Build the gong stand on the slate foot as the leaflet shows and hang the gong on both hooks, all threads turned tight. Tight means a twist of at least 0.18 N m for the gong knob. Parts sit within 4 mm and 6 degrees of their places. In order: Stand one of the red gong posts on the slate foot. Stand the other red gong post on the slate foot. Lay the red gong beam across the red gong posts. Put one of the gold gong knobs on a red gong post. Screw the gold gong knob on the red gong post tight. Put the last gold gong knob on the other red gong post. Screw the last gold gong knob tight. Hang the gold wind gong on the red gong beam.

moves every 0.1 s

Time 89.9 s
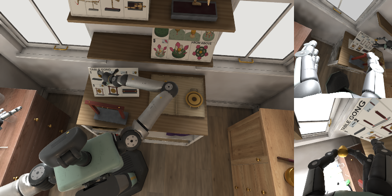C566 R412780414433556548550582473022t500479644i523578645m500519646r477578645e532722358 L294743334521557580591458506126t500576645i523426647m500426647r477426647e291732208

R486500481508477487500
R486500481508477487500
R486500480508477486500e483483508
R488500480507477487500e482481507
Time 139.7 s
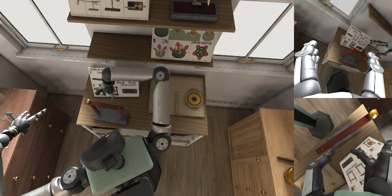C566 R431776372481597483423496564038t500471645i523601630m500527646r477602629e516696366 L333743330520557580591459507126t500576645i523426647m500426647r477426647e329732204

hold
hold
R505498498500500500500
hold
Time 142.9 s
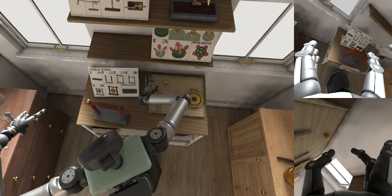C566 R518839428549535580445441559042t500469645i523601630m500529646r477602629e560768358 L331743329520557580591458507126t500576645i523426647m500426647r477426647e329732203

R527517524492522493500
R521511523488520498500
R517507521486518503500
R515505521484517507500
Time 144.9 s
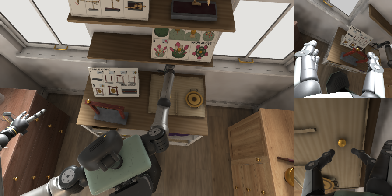C566 R545850449500600500509500600042t500469645i523601630m500529646r477602629e529787360 L331743329520557580591458507126t500576645i523426647m500426647r477426647e329732203

hold
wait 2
R500498498
hold
R499499498
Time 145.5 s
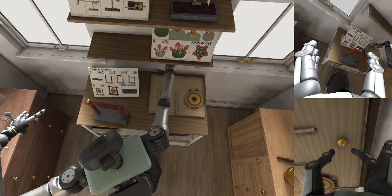C566 R545850448500600500509500600042t500469645i523601630m500529646r477602629e529788360 L331743329520557580591458507126t500576645i523426647m500426647r477426647e329732203

hold
hold
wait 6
R499510498
R497521497
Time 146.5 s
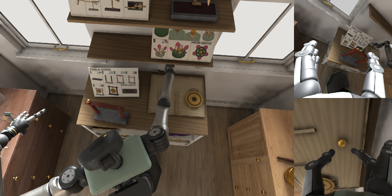C566 R545852448500600500509500600042t500469645i523601630m500529646r477602629e529788360 L331743329520557580591458507126t500576645i523426647m500426647r477426647e329732203

R497523498
R498518499
R500514499
R500512498
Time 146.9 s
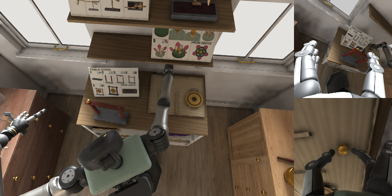C566 R544861448500600500509500600042t500469645i523601630m500529646r477602629e529787360 L331743330520557580591458507126t500576645i523426647m500426647r477426647e329732203

R501506498
hold
R501499499
Rt500502500m500499500
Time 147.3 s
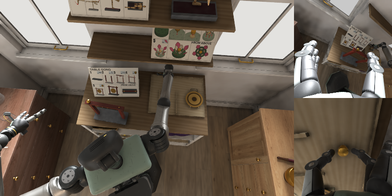C566 R544863448500600500509500600042t500469645i523601630m500529646r477602629e529787360 L331743329520557580591458507126t500576645i523426647m500426647r477426647e329732203

Rt500506500m500495500
Rt500509500m500492500
Rt500511500m500489500
Rt500503499i500501499m500497499
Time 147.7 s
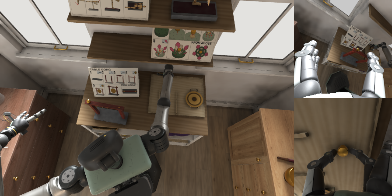C566 R544862448500600500509500600028t500477645i523601630m500522646r477602629e529787361 L331743329520557580591458507126t500576645i523426647m500426647r477426647e329732203

Rt500508498i500499501m500489497r500497503
Rt500513495i500496503m500481493r500494505
Rt500516494i500493505m500477491r500494505
R500498499i500493505r500494505
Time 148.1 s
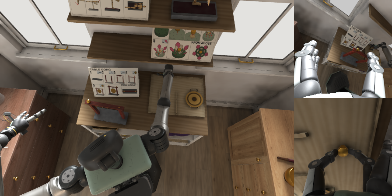C566 R544863448500600500509500600023t500479644i523597634m500519646r477598633e529787360 L331743329520557580591458507126t500576645i523426647m500426647r477426647e329732203

R500492499t500516494i500494505m500478491r500494505
R500484498i500493504r500493505
R500472498i500493504r500493505
R500462499i500494504r500494504
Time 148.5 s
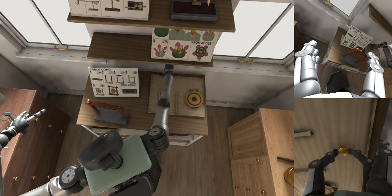C566 R544856448500600500509500600022t500479644i523588640m500519646r477590639e529789359 L331743330520557580591458507126t500576645i523426647m500426647r477426647e329732203

R500457499i500493504r500495503
R500459498500500500500
R501473499
R501490499i500496502r500497501
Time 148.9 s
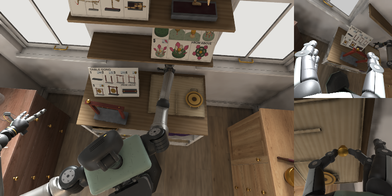C566 R544841448500600501509499600022t500479644i523582643m500519646r477585642e528789359 L331743329520557580591458507126t500576645i523426647m500426647r477426647e329732203

hold
Ri500497501r500497502
Rr500495502
hold
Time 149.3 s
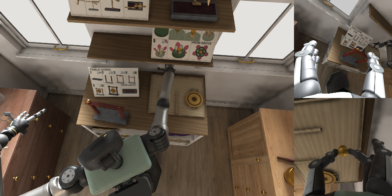C566 R544840448500600500509500600022t500479644i523578645m500519646r477580644e528789359 L331743330520557580591458507126t500576645i523426647m500426647r477426647e329732203

Ri500499500r500498501
Rr500499500
hold
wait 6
R487488502507493493500
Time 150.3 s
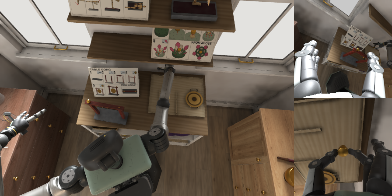C566 R544840448501600501508499600022t500479644i523577645m500519646r477578645e528789359 L331743330520557580591458507126t500576645i523426647m500426647r477426647e329732203

R473477506513486486500
R465473506515483483500
R466472506516483483500
R466473506516483484500
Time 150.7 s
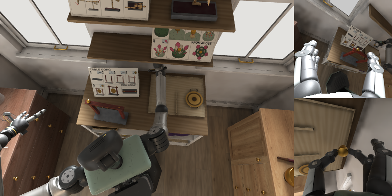C566 R529828452523593528480477595022t500479644i523577645m500519646r477578645e526799351 L331743329520557580591458507126t500576645i523426647m500426647r477426647e329732203

R468474507515483485500
R468473508516483486500
R466471509517482488500
R465469509518481489500
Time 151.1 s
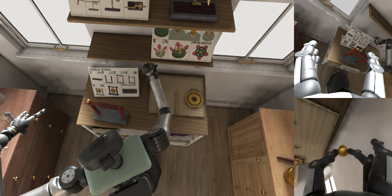C566 R514816456529577556450463578022t500479644i523577645m500519646r477578645e534800348 L331743329520557580591458507126t500576645i523426647m500426647r477426647e329732203

R464468509518480490500
R463469509517479491500
R465471507516480491500e528475510
R466473504514479489500
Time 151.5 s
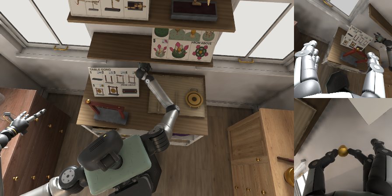C566 R497804460519556580424457548022t500479644i523577645m500519646r477578645e546793350 L331743329520557580591458507126t500576645i523426647m500426647r477426647e329732203

R468477502512478487500
R467478500511477486500
R468479498511478486500
R467482496510478485500
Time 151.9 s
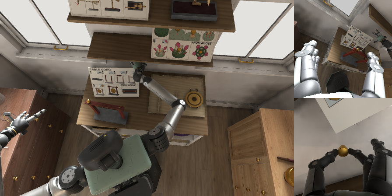C566 R482795460500540591405471513022t500479644i523577645m500519646r477578645e555780354 L331743329520557580591458507126t500576645i523426647m500426647r477426647e329732203

R467485493510479483500
R467487491510480482500
R467488490509481482500
R467488489510481482500
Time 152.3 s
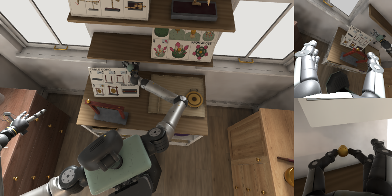C566 R466790456482530593402498481022t500479644i523577645m500519646r477578645e557772358 L331743329520557580591458507126t500576645i523426647m500426647r477426647e329732203

R469489489511481482500
R470490488512481482500
R472491488513482482500
R473492489513482483500
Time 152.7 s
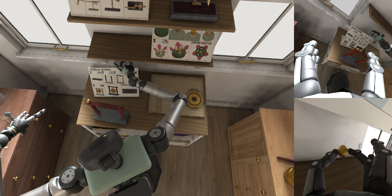C566 R453786452463521590414529458022t500479644i523577645m500519646r477578645e556768360 L331743329520557580591458507126t500576645i523426647m500426647r477426647e329732203

R473492489514482483500
R475494488514482484500
R477495488515482485500
R480496487516481486500
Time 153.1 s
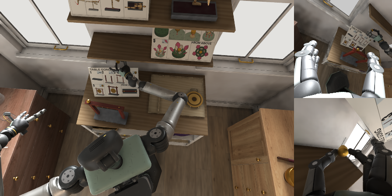C566 R441784447443514581439558447022t500479644i523577645m500519646r477578645e555766361 L331743329520557580591458507126t500576645i523426647m500426647r477426647e329732203

R483497485516480487500
R485499485516480488500
R485499485517480488500
R486500484517480488500
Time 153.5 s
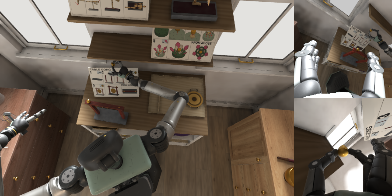C566 R433784440423509563468580450022t500479644i523577645m500519646r477578645e557764361 L331743329520557580591458507126t500576645i523426647m500426647r477426647e329732203

R488500483517480489500
R491502480516479490500
R494503476516478490500
R496503474516478491500
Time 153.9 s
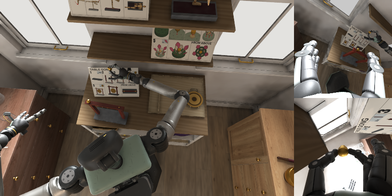C566 R429785430408509538495594465022t500479644i523577645m500519646r477578645e558761362 L331743329520557580591458507126t500576645i523426647m500426647r477426647e329732203

R496503474517478491500
R496504475516479491500e496486506
R497503474516479491500
R499502472516478490500
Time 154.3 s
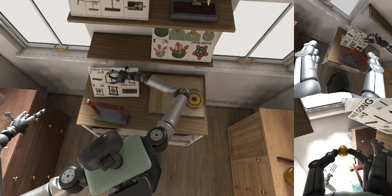C566 R427787419402516510515598491022t500479644i523577645m500519646r477578645e557755364 L331743329520557580591458507126t500576645i523426647m500426647r477426647e329732203

R501501470516478490500
R503501469515478490500
R503501469515478490500
R503500470516479489500
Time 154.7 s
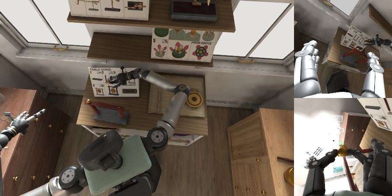C566 R428788405406531484528594521022t500479644i523577645m500520646r477578645e555747366 L331743329520557580591458507126t500576645i523426647m500426647r477426647e329732203

R504499470516479488500
R506497470516479487500
R508496471516480486500
R509495471516481486500
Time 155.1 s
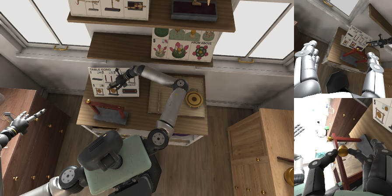C566 R431788392422554468533579551022t500479644i523577645m500520646r477578645e551734369 L331743329520557580591458507126t500576645i523426647m500426647r477426647e329732203

R509495471516481486500
R509495471516481485500
R509495471516481485500
R510495471517482484500e477461499
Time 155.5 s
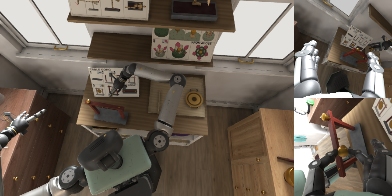C566 R436787380446576464529557577022t500479644i523577645m500519646r477578645e544720369 L331743329520557580591458507126t500576645i523426647m500426647r477426647e329732203

R512496472518483484500e476460496
R513496472518484484500e475461494
R513496472518485484500
R513496473518485483500
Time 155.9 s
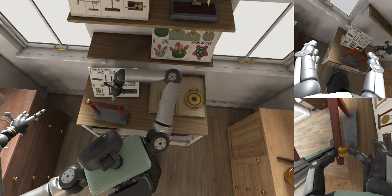C566 R441785369474594478519527594022t500479644i523577645m500519646r477578645e535703367 L331743329520557580591458507126t500576645i523426647m500426647r477426647e329732203

R513497473517484483500
R513497472517484484500
R513497474517486485500
R509497484511491491500
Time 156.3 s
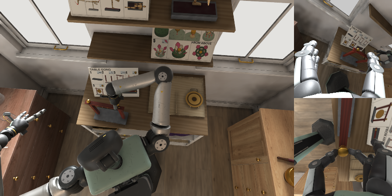C566 R447785359499600500501500600022t500479644i523577645m500519646r477578645e521689361 L330743329520557580591458507126t500576645i523426647m500426647r477426647e329732203

R504498494
hold
R502500501499500500500
hold
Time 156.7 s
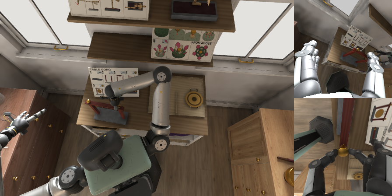C566 R447784359500600500499500600022t500479644i523577645m500519646r477578645e519688360 L331743330520557580591458507126t500576645i523426647m500426647r477426647e329732203

hold
hold
hold
hold
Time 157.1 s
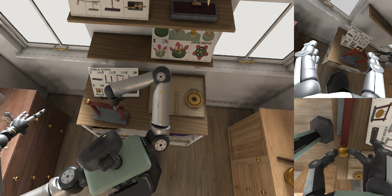C566 R447784358500600500499500600022t500479644i523577645m500519646r477578645e519688360 L331743329520557580591458507126t500576645i523426647m500426647r477426647e329732203

R503504500
R504509500
R505510500501500500500
R505509499
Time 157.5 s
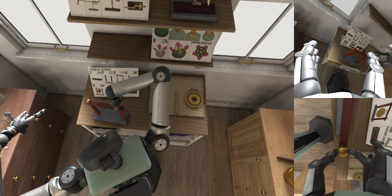C566 R448788359500600501499499600022t500479644i523577645m500519646r477578645e519689362 L331743329520557580591458507126t500576645i523426647m500426647r477426647e329732203

R503506499
hold
hold
R502499499
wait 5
R502499500
hold
hold
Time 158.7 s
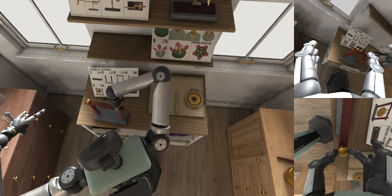C566 R448789359500600501499499600022t500479644i523577645m500519646r477578645e519690362 L331743329520557580591458507126t500576645i523426647m500426647r477426647e329732203

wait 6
R502500500
R501501500501500499500
R501501500
hold
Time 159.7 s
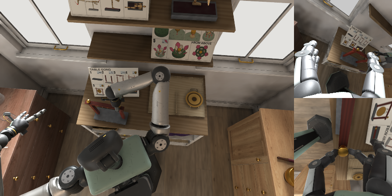C566 R448790359501600502499498600022t500479644i523577645m500519646r477578645e518690362 L331743329520557580591458507126t500576645i523426647m500426647r477426647e329732203

R502501500
R502502500
R502503499
R501503499
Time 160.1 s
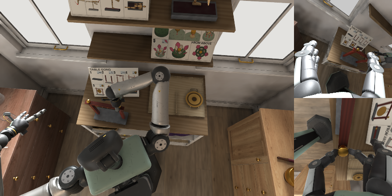C566 R449791359501600502499498600022t500479644i523577645m500519646r477578645e518691363 L331743329520557580591458507126t500576645i523426647m500426647r477426647e329732203

R501502499
R501501499
hold
hold
hold
hold
hold
hold
Rt500514495m500477490
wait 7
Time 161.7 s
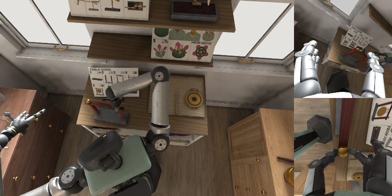C566 R448791359501600502499498600022t500479644i523577645m500519646r477578645e517691363 L331743329520557580591458507126t500576645i523426647m500426647r477426647e329732203

R502501499500523500500t500518493i500501500m500472487r500501500e499501501
R502501499500545500500t500526487i500502500m500461477
R502501499500552500500t500528487i500501500m500459476
R501501499499553501500r500499500e499507504
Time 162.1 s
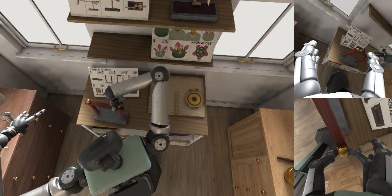C566 R448792359502600502557498582021t500480644i523579645m500519645r477579645e517693364 L331743329520557580591458507126t500576645i523426647m500426647r477426647e329732203

R501501499500555501500i500499500m500459476
R501501499500553500500
R502501500499554500500
R502501500499554500500e499501501
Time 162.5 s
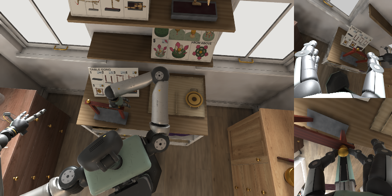C566 R448792359502600500599498516021t500480644i523578645m500519645r477578645e517696366 L331743329520557580591458507126t500576645i523426647m500426647r477426647e329732203

R502501500500554500500e498495497
R502501500500554500500
R502500500500553501500e501506503
R502501500500554501500
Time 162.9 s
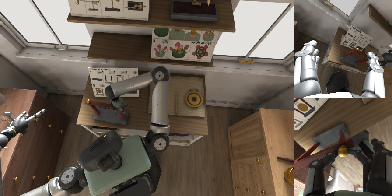C566 R448792359501600500580499440021t500480644i523578645m500519645r477578645e518696365 L331743329520557580591458507126t500576645i523426647m500426647r477426647e329732203

R501501500500554500500e500501501
R502500500499553500500e499497498
R502501499499553500500
R502501499500552500500e501505503
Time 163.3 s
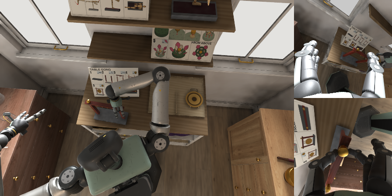C566 R448792359500600498513498401021t500480644i523578645m500519645r477578645e518696366 L331743329520557580591458507126t500576645i523426647m500426647r477426647e329732203

R502501500500553500500
R502501500500553500500e501500500
R502500500500553500500e500495497
R502500499500552500500
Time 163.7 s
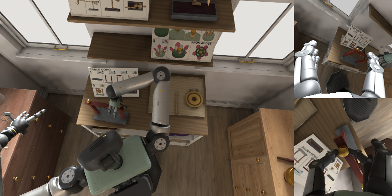C566 R448792359500600499438499422021t500480644i523578645m500519645r477578645e519696366 L331743329520557580591458507126t500576645i523426647m500426647r477426647e329732203

R502501499500553501500e501505503
R502501500500553501500
R502501500500552500500e499497499
R502501499499553500500e498494497
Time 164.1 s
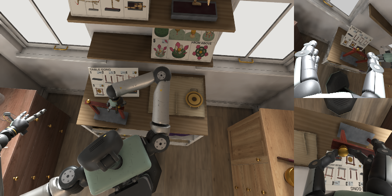C566 R448792359499600500401499489021t500480644i523578645m500519645r477578645e520697366 L331743329520557580591458507126t500576645i523426647m500426647r477426647e329732203

R502500499500553500500
R502500499500554500500e499505503
R502501499500554501500
R502501499500549501500e499505503
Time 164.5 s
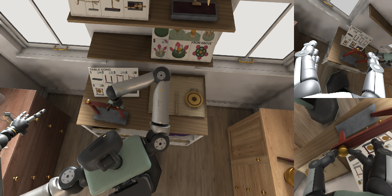C566 R448792359499600502423498564021t500480644i523578645m500519645r477578645e519698367 L331743329520557580591458507126t500576645i523426647m500426647r477426647e329732203

R502501499500531500500
R501501499500511500500
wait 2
R502501500t500521491m500467483
Rt500507498m500488496
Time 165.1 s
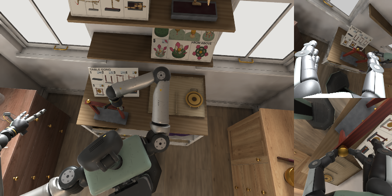C566 R448792359499600502436498577022t500480644i523578645m500519646r477578645e519698367 L331743329520557580591458507126t500576645i523426647m500426647r477426647e329732203

Rt500499500m500500501
Rm500501500
Rt500499500
Rt500499500m500500499
Rt500497500i500502499m500501500r500502499
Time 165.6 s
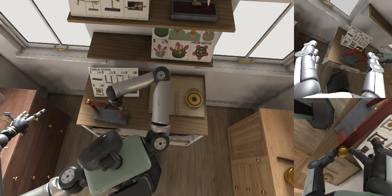C566 R448792359499600502436498577027t500478644i523578645m500522646r477578645e519698367 L331743329520557580591458507126t500576645i523426647m500426647r477426647e329732203

Rt500497500m500502500
R501499499500496500500m500501500
R501497499499477499500t500496500i500507497m500503500r500507497
R501496499499457499500i500515492r500515492
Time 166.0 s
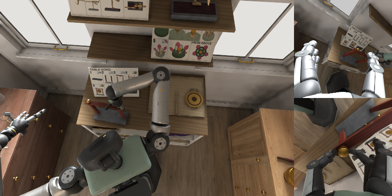C566 R448792359500600501419500559032t500474644i523583643m500524646r477583642e519698367 L331743329520557580591458507126t500576645i523426647m500426647r477426647e329732203

R501497499500449499500i500516490m500503500r500516490e498492496
R501499500500448500500t500498501i500512491r500514490
R502499500500446500500i500510492m500501501r500510493e498492495
R502500499500446500500
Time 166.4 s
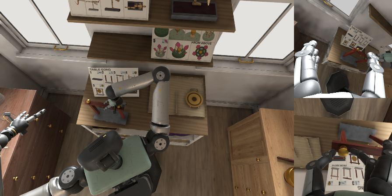C566 R448791359500600500401500484037t500472645i523599632m500527646r477600631e519695365 L331743329520557580591458507126t500576645i523426647m500426647r477426647e329732203

R502500499500447500500r500504497
R501499499500447500500i500502498e497493496
R501499500501447500500
R501499500501447500500
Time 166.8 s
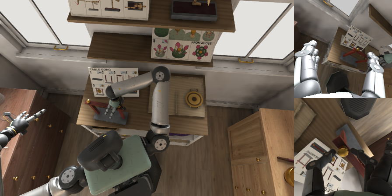C566 R448791359500600500443501418038t500472645i523602629m500527647r477603629e518692363 L331743329520557580591458507126t500576645i523426647m500426647r477426647e329732203

R502500499500446500500e497493496
R502500499500447500500
R502499500500446500500
R502499500500447500500e497492494
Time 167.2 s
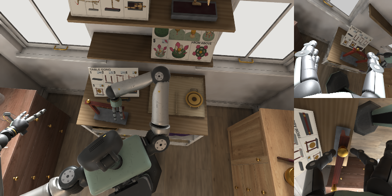C566 R448791359501600500520500402038t500472645i523602629m500527647r477603629e517689362 L331743329520557580591458507126t500576645i523426647m500426647r477426647e329732203

R501500499501446500500
R501499499501447500500
R501499499500447500500e497493495
R502499500500447500500
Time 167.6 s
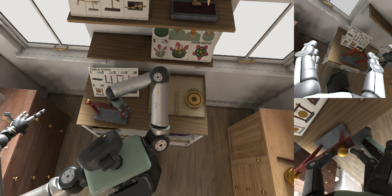C566 R448791359501600500585500447038t500472645i523602629m500527647r477603629e516686359 L331743329520557580591458507126t500576645i523426647m500426647r477426647e329732203

R502500499500446500500
R502500499500447500500e496492494
R501499499500446501500
R501499499500448500500
